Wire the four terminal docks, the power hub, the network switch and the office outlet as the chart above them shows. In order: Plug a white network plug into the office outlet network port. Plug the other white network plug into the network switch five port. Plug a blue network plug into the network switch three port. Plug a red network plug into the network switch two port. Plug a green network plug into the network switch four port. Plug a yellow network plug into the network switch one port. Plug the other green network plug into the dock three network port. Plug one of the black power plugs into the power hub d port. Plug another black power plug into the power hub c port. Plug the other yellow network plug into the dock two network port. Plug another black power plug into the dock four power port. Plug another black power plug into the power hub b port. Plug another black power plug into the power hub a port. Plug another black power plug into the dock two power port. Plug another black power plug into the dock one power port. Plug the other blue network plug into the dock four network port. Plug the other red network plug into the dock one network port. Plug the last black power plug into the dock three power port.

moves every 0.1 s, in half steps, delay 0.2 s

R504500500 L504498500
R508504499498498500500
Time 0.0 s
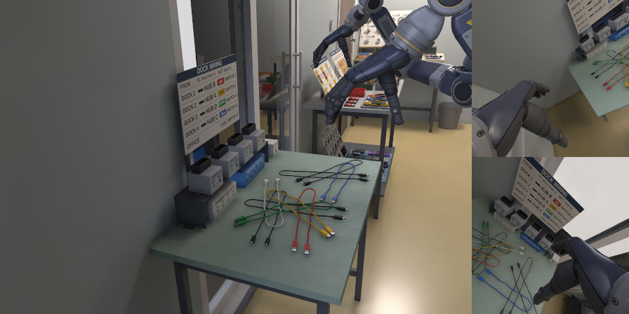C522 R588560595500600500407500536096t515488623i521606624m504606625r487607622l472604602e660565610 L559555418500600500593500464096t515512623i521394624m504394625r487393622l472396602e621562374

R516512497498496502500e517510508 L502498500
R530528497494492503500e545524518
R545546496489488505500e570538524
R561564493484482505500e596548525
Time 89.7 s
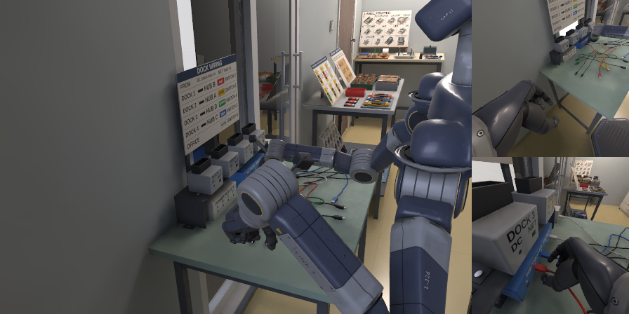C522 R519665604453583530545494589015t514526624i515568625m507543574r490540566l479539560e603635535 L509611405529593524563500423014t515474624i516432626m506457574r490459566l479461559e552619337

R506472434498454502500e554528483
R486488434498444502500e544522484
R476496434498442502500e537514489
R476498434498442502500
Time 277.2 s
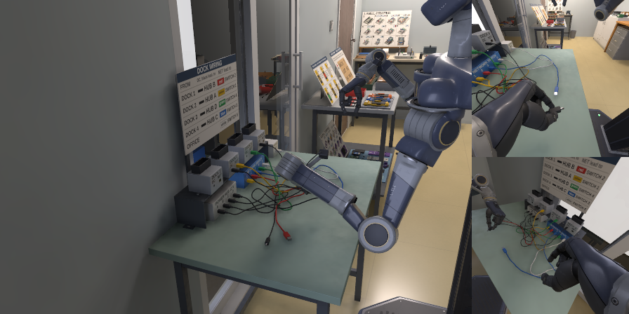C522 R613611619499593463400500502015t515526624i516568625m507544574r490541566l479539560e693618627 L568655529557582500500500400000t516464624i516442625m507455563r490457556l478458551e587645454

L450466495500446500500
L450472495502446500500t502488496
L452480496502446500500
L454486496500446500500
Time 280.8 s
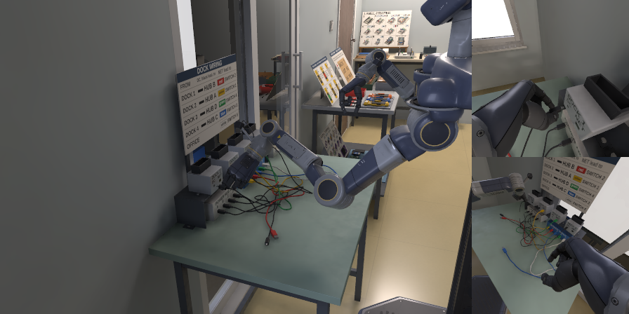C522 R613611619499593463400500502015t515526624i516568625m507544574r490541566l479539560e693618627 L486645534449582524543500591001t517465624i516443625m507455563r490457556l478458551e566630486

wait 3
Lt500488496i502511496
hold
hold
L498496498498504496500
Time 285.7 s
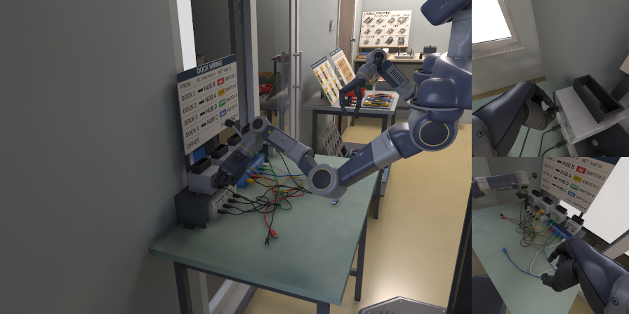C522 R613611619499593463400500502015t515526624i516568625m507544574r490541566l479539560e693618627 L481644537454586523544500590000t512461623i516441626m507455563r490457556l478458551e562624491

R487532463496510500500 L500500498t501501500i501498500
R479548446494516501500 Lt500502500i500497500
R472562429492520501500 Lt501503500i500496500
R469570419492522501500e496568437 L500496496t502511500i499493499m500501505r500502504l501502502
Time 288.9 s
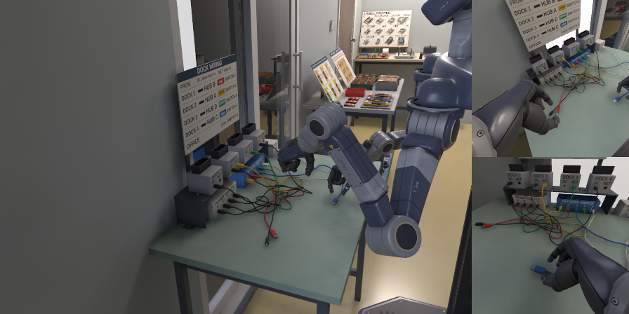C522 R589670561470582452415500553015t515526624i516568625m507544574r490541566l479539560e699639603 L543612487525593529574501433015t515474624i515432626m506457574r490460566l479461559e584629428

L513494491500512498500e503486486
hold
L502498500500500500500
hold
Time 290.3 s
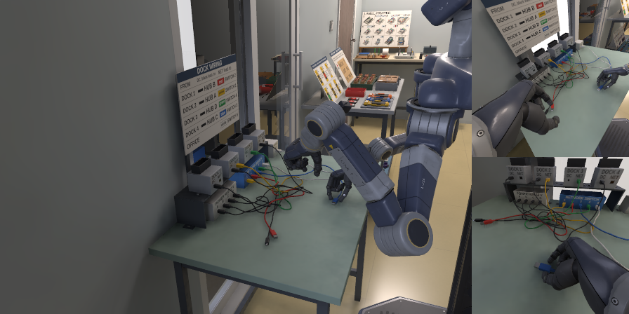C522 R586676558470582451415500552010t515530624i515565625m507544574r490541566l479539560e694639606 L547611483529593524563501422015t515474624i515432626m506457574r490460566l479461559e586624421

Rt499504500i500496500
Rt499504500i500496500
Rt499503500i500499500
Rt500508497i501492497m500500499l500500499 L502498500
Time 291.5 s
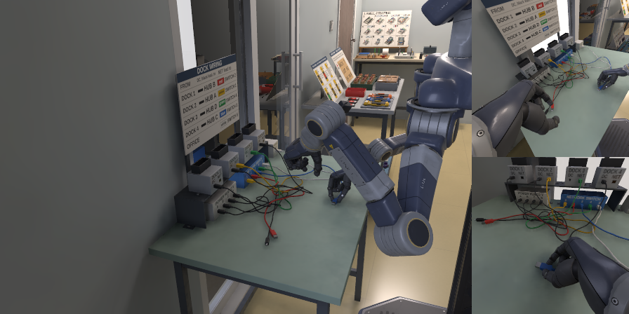C522 R586676557470582451415500552002t517535624i516558625m507544569r490540560l480539555e694639606 L547611483529593524563501422015t515474624i515432626m506457574r490460566l479461559e586624421

R497450512500506500500t500514495i502487495m500500497r500501497l500501498e473486534
R490432521500512500500t500512496i502489496m500500497e474496518
R483418533500520500500l500501499e472514493
R478412542500526502500i502487496m500501498r499501499l500501499e464532473
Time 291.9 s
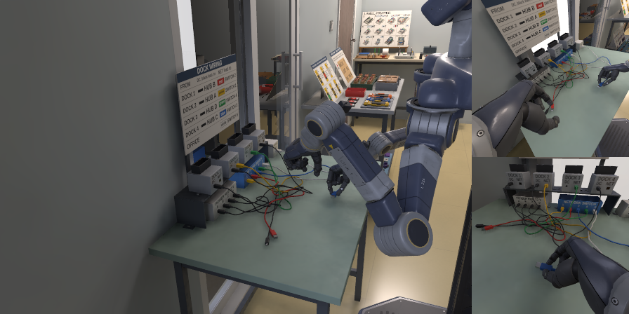C522 R585668560469582452417500555002t516534624i516559625m507544565r491541557l479540552e690637612 L547611483529593524563501422015t515474624i515432626m506457574r490460566l479461559e586624421

R473414550500528502500t501515495i503484494
R471420558502532500500t501519493i503481492r499502499l500501499
R466434567502538498500t502521492i504478491e417532466
R463448575500544498500t503525490i505475489l500501500e410506500
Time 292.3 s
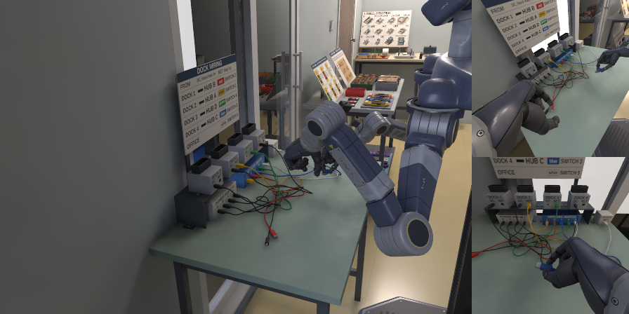C522 R579649570459582459429500570003t516535624i516559625m507545563r490542556l478541551e682643607 L547611483529593524563501422015t515474624i515432626m506457574r490460566l479461559e586624421

R456460582500548500500t503527489i505474488e412488522
R452470588502552502500e417476531
R449478592502554502500e423470531
R448486592502554500500e427468526
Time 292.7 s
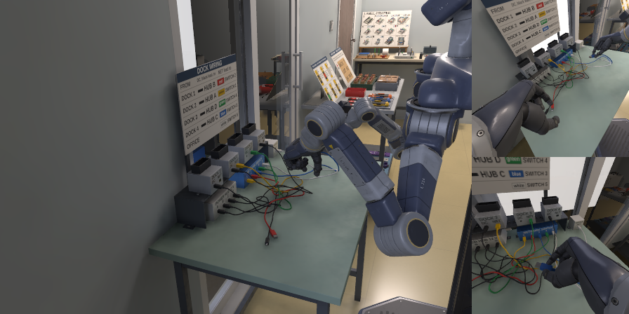C522 R570638587449582475457500590002t516535624i516558625m507545563r490543556l478542551e663646605 L547611483529593524563501422015t515474624i515432626m506457574r490460566l479461559e586624421

R448494592502554500500t502519493i503481492e430466520
R448498592502554500500t503521492i504479491e434466514
R448502592502554500500t503524490i505477489e433464508
R449506592502554500500t503527489i504474488e433462504
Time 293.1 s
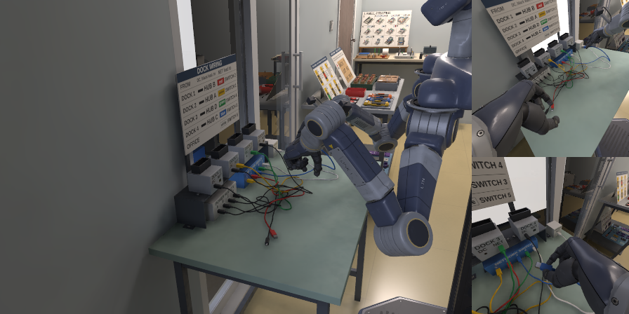C522 R557636608444583498496500600002t516535624i516559625m507545563r490543556l478542551e647639611 L547611483529593524563501422015t515474624i515432626m506457574r490460566l479461559e586624421

R452516586502550500500e438462500
R455524576502542500500
R457530556502528500500
R461530537
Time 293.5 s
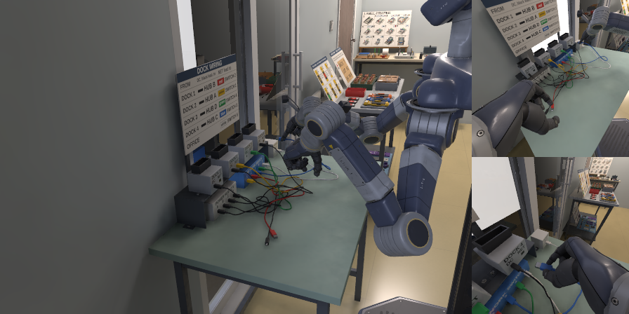C522 R546638628448583520535499594002t516535624i516559625m507545562r490543556l478542551e632631612 L547611483529593524563501422015t515474624i515432626m506457574r490460566l479461559e586624421

R468522521500502502500
R477514514
R489506507t503523491i504477490
Rt503515495i503485495
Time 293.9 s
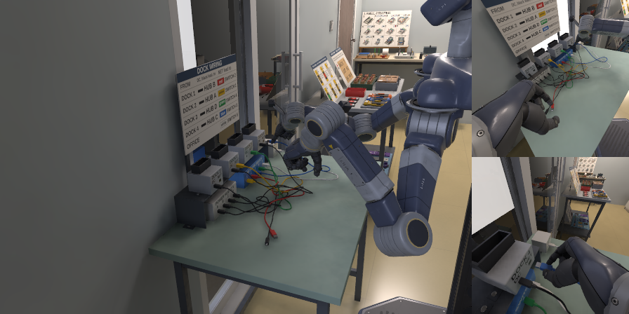C522 R537644636449583525543499590002t516535624i516559625m507545562r490543556l478542551e625627610 L547611483529593524563501422015t515474624i515432626m506457574r490460566l479461559e586624421

Rt502511496i501488496
hold
hold
hold
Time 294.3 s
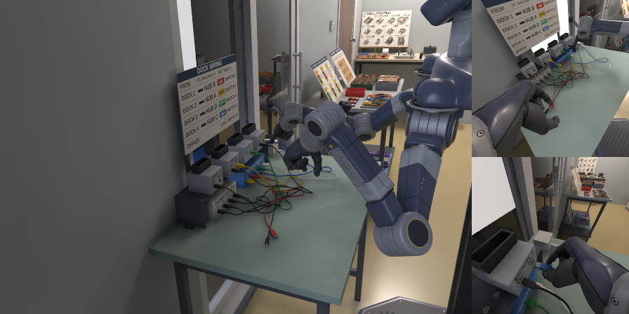C522 R536644636449582525543499590003t516535624i516559625m507545562r490543556l478542551e624626609 L547611483529593524563501422015t515474624i515432626m506457574r490460566l479461559e586624421

R504500502
hold
hold
hold
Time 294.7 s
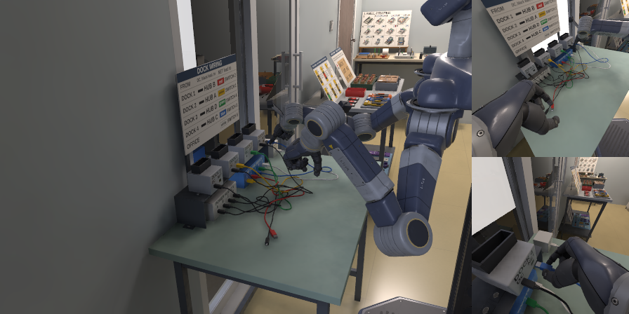C522 R536644637449582525543499590003t517535624i516559625m507545562r490543556l478542551e624626609 L547611483529593524563501422015t515474624i515432626m506457574r490460566l479461559e586624421

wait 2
R496498504505500494500
R491498505509500491500
R491498505509500493500
R493496505504500496500
R494498503
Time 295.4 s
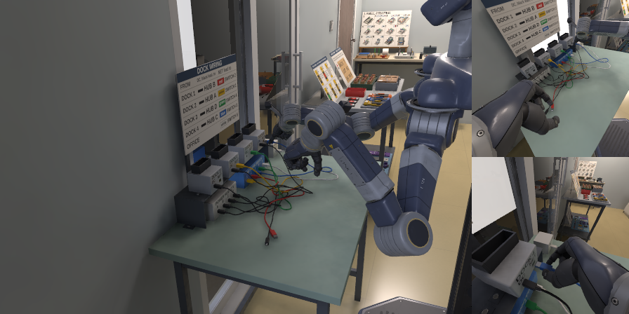C522 R535644637452583528543495590003t517535624i516559625m507545562r490543556l478542551e623625609 L547611483529593524563501422015t515474624i515432626m506457574r490460566l479461559e586624421

R494500503
hold
R500498502t501513496i502486495
Rt501515495i503483493
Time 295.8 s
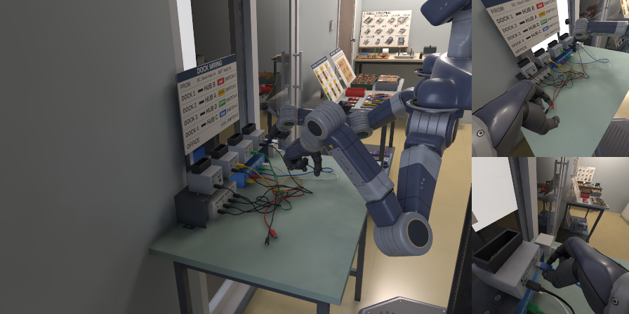C522 R533644638454584529543492590003t516535624i516559625m507545562r490543556l478542551e621623609 L547611483529593524563501422015t515474624i515432626m506457574r490460566l479461559e586624421

Rt502518494i504481492
R500498502t503524490i505475488
R496498502t505536482i507465480m500500501
R490500499500502500500t505539479i507462477
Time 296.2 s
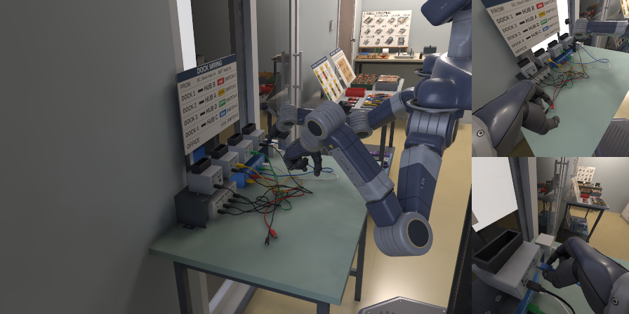C522 R533644638454584529543492590003t516535624i516559625m507545562r490543556l478542551e621623608 L547611483529593524563501422015t515474624i515432626m506457574r490460566l479461559e586624421

R488500499
R486500499
R490502499500500502500i509462476m500500499
hold
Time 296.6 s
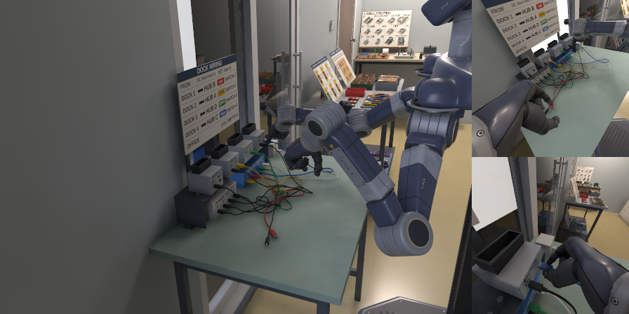C522 R532644638455584530544492589001t516536624i516559625m507545563r490543556l478542551e619622608 L547611483529593524563501422015t515474624i515432626m506457574r490460566l479461559e586624421

R494500501t506536481i509460476
hold
hold
R492500501
hold
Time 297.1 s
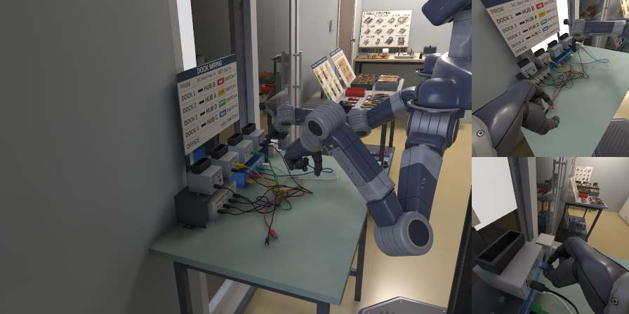C522 R532644638455584530545492589000t516537623i516560625m507545562r490543556l478542551e618622607 L547611483529593524563501422015t515474624i515432626m506457574r490460566l479461559e586624421

R488500503502500502500
R482500504502502502500
R478500504500502502500
R476502504500502502500t506536479i508460476
hold
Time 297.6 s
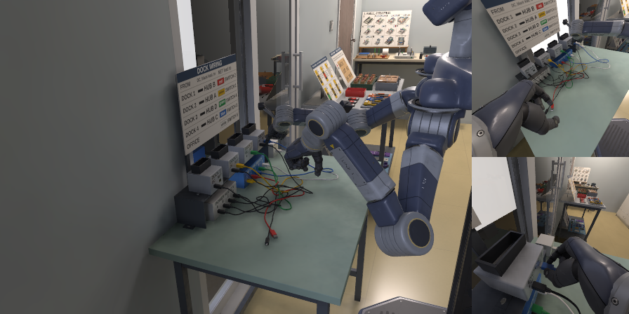C522 R531644639455584532546492588000t515538623i515561625m507545562r490543556l478542551e617621607 L548611483529593524563501422015t515474624i515432626m506457574r490460566l479461559e586624421

hold
hold
Rt507533482i509458476
Rt508531483i509459477
R496502504t507529485i508461480
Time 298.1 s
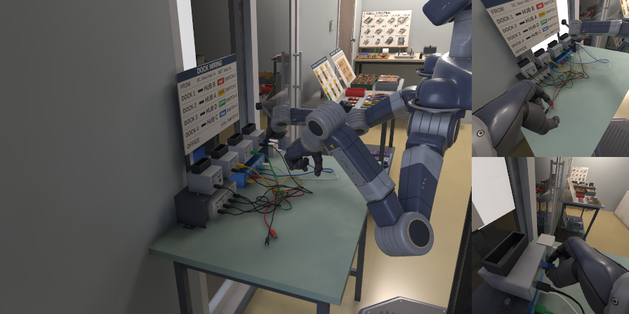C522 R529644639456584532548492587000t512540622i515563626m507545562r490543556l478542551e615619605 L548611483529593524563501422015t515474624i515432626m506457574r490460566l479461559e586624421

R502502502t507527486i508463481
R506500503t506527487i507464482
R510500501t506526487i507465483e509502511
Rt505526487i507467484
R506500501
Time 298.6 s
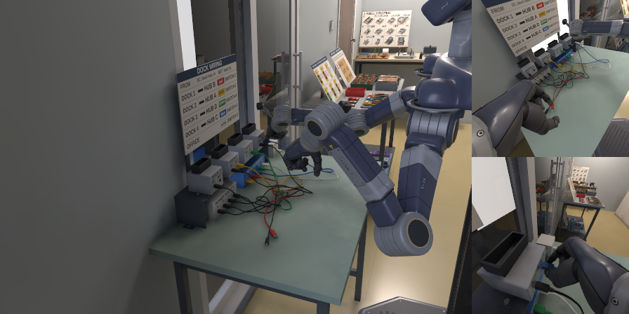C522 R530644639455583532548492588000t514539622i515562625m507545562r490543556l478542551e616620606 L547611483529593524563501422015t515474624i515432626m506457574r490460566l479461559e586624421

Rt503520492i505475490
Rt502515495i504480493
Rt502513496i503484495
Rt501505498i501495498
Rt500500499i499501499
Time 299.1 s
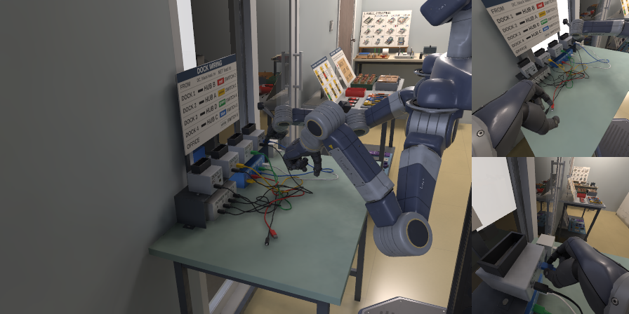C522 R530644639455583532547492588001t515537623i515561626m507545562r490543556l478542551e617620607 L547611483529593524563501422015t515474624i515432626m506457574r490460566l479461559e586624421

Rt499499499i499502499
Rt499498500i499503500
Rt499497500i499504500
Rt500491501i500506501m500499505r500498504l501498503
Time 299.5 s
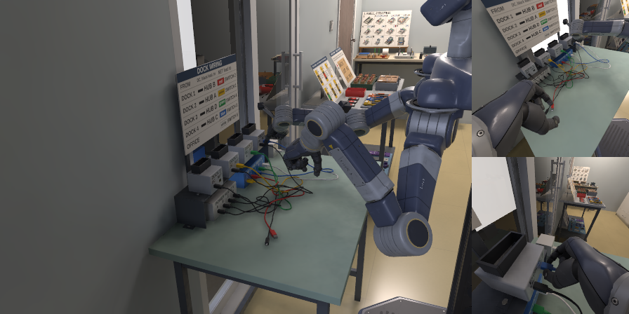C522 R531644639455583532547492588004t515535623i516563625m507545562r490543556l478542551e617620607 L547611483529593524563501422015t515474624i515432626m506457574r490460566l479461559e586624421

Rt500492501i500503500m500499504r500499504l500499503
Rm499498508r500498507l501498505
Rm499499507r500500504
Rr500500503l500500502
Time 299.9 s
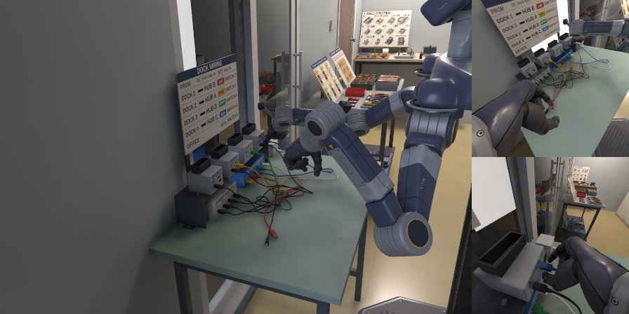C522 R531644639455583532547492588014t515528624i515568626m507544566r490542559l478541553e617620607 L547611483529593524563501422015t515474624i515432626m506457574r490460566l479461559e586624421

Rm500501503r500500502l500500502
Rr500500502
R502498502m500501502r500500502
R502496500l501500501
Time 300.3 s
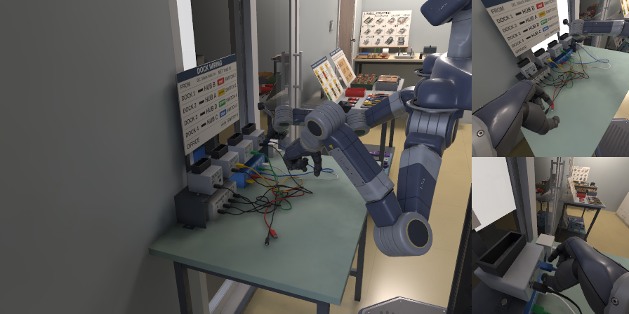C522 R531644639455583532547492588015t514526624i515568625m506543573r490541564l478540558e617620607 L547611483529593524563501422015t515474624i515432626m506457574r490460566l479461559e586624421

R508488497m500500501r500499501l501500501
R517478491
R527468486r500499501l500500501
R538460481500498500500
R559460471500484500500
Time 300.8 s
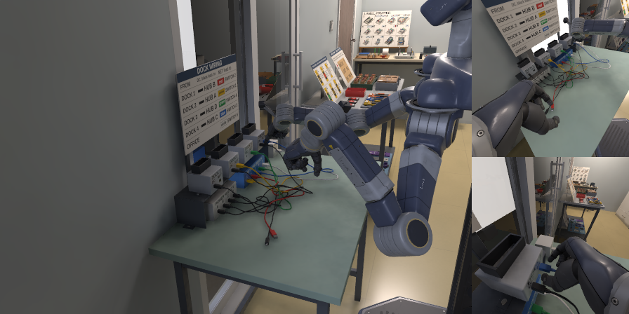C522 R532642638455583532547492588015t514526624i515568625m506543574r490540566l479539559e618621608 L547611483529593524563501422015t515474624i515432626m506457574r490460566l479461559e586624421

R576468465498468500500e573540533
R581484465498454500500e596548531
R575498469498444502500e608552522
R565504474498442502500e610550510
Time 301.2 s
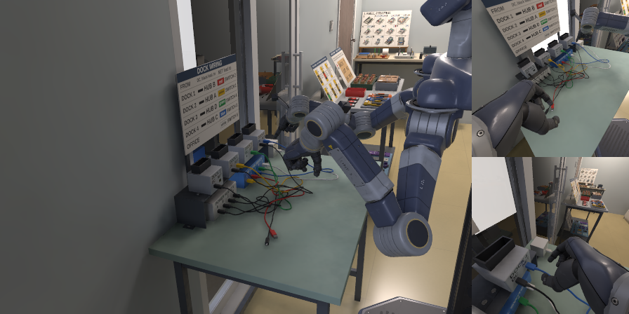C522 R544634631451583526536492593015t514526624i515568625m506543574r490540566l478539560e627626613 L547611483529593524563501422015t515474624i515432626m506457574r490460566l479461559e586624421

R556506477498442500500e604542501
R546504480496442500500e597532495
R540502484496442500500e589524490
R535502485498442502500e579514491
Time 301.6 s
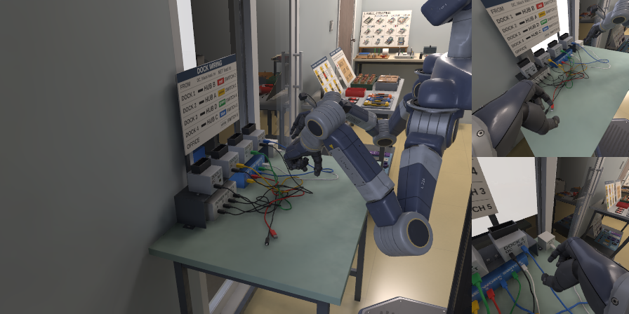C522 R558634624445583502494493600015t514526624i515568625m506543574r490540566l478539560e651637615 L547611483529593524563501422015t515474624i515432626m506457574r490460566l479461559e586624421

R531500487498442502500
R529500489498442500500
R525500490498442500500
R523500492496442500500
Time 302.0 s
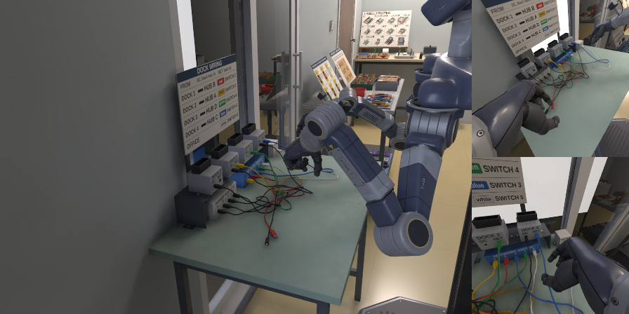C522 R566635620449583476452495587015t514526624i515568625m506543574r490540566l478539560e669640614 L547611483529593524563501422015t515474624i515432626m506457574r490460566l479461559e586624421

R525500490496442498500
R525500490498442500500
R523500488498440500500
R519502488498440500500e491468533
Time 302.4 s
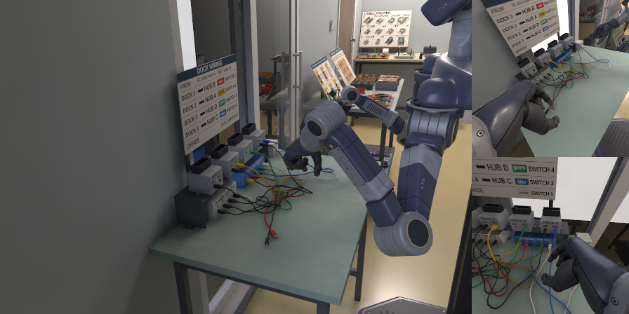C522 R571635617465583456419497558015t514526624i515568625m506543574r490540566l478539560e676637616 L547611483529593524563501422015t515474624i515432626m506457574r490460566l479461559e586624421

R515504489498442498500
R509506491498442498500
R498508496500442500500
R482516504500450500500
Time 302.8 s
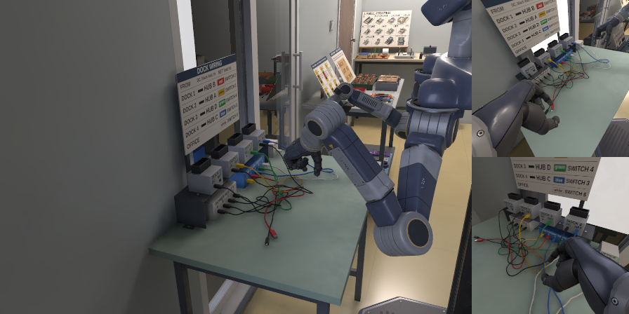C522 R576636614489582444402499518015t514526624i515568625m506543574r490540566l478539560e675631623 L547611483529593524563501422015t515474624i515432626m506457574r490460566l479461559e586624421

R469524511500460498500
R469520511500474498500
R475514510500488500500
R487506507
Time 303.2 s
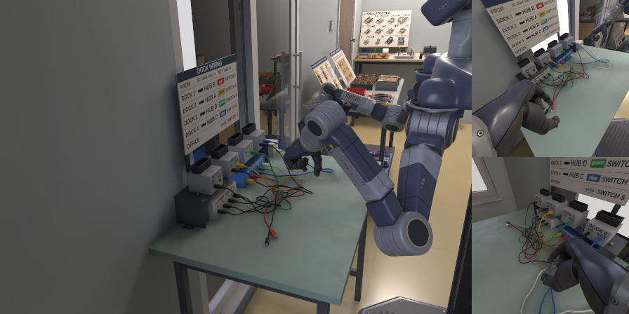C522 R573640615512582444402500480015t514526624i515568625m506543574r490540566l478539560e662624629 L547611484529593524563501422015t515474624i515432626m506457574r490460566l479461559e586624421

hold
hold
hold
hold
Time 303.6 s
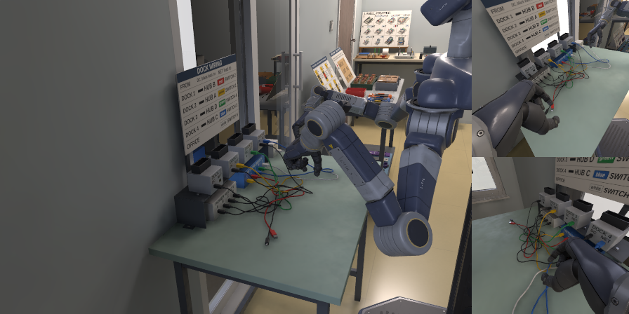C522 R570641616515582444403500474015t514526624i515568625m506543574r490540566l478539560e657622629 L547611483529593524563501422015t515474624i515432626m506457574r490460566l479461559e586624421

hold
R502500498
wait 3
R500498498 B500505500
B500513500
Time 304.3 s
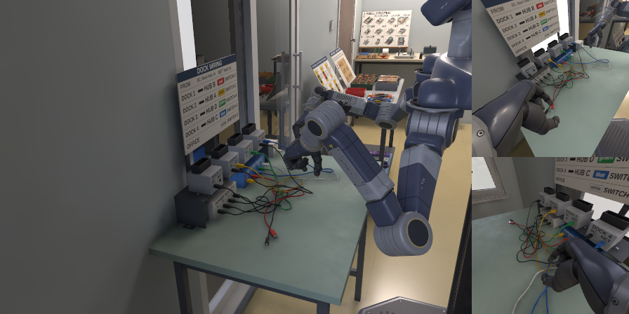C522 R570642616515582444403500474015t514526624i515568625m506543574r490540566l478539560e657622629 L547611483529593524563501422015t515474624i515432626m506457574r490460566l479461559e586624421

B500522500
B500530500
B500538500
B500545500
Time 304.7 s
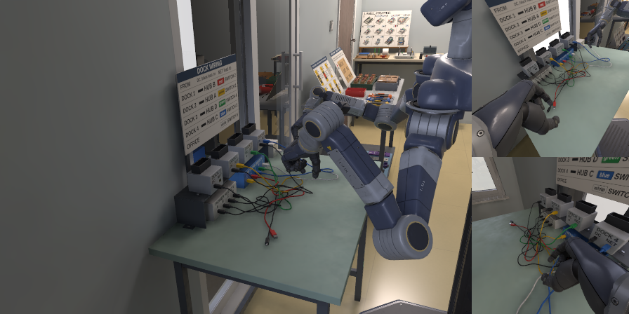C522 R567642611515582444403500474015t514526624i515568625m506543574r490540566l478539560e655622625 L545611478529593524563500422015t515474624i515432626m506457574r490460566l479461559e584624417

B500551500
B500557500
B500561500
B499564500
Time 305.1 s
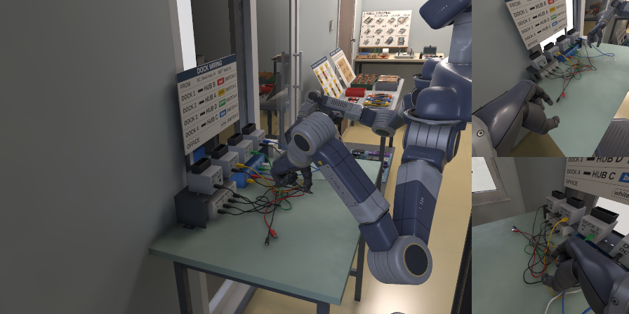C522 R558642592515582444403500474015t514526624i515568625m506543574r490540566l478539560e646622607 L535611459529593524563500422015t515474624i515432626m506457574r490460566l479461559e575624399

B499566500
B500568500
B500567501
B500565501
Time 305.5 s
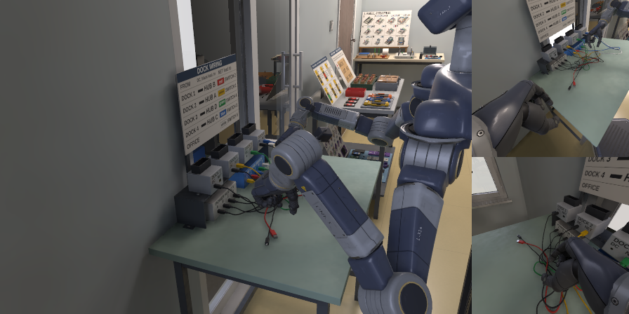C522 R545641565515582444403500474015t514526624i515568625m506543574r490540566l478539560e634622582 L523611433529593524563501422015t515474624i515432626m506457574r490460566l479461559e563624374

B500562500
B500558500
B500553500
B500548500
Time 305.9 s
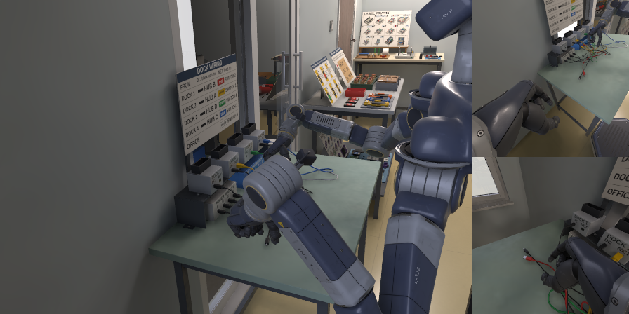C522 R532641539515582445403500474015t514526624i515568625m506543574r490540566l478539560e621622556 L510611407529593524563501422015t515474624i515432626m506457574r490460566l479461559e551624348

B500541500
B500533500
B500524500
B500516500
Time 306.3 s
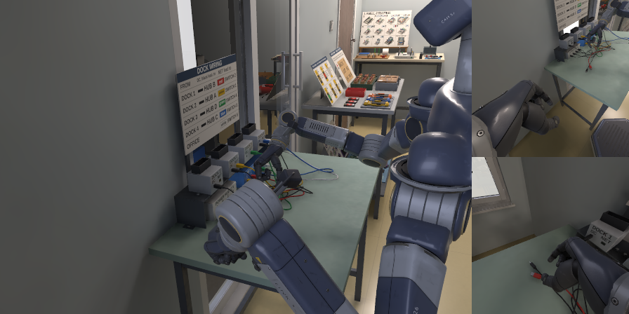C522 R523641521515582445403500474015t514526624i515568625m506543574r490540566l478539560e611622537 L501611388529593524563501422015t515474624i515432626m506457574r490460566l479461559e541624329

B500507500
hold
R504500502
hold
